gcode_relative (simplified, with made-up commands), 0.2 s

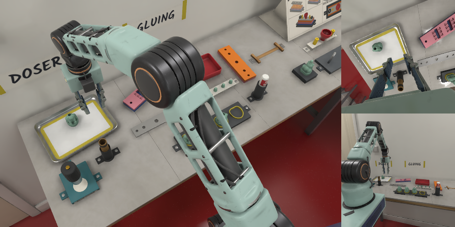R 614 126 118, 0 1 -100, -4 -100 -1, 40. Base. Camera 37 204 906, 45 -29 -84, -52 -85 1

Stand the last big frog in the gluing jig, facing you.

G91 G1 X23.8 Y39.1 Z-7.3
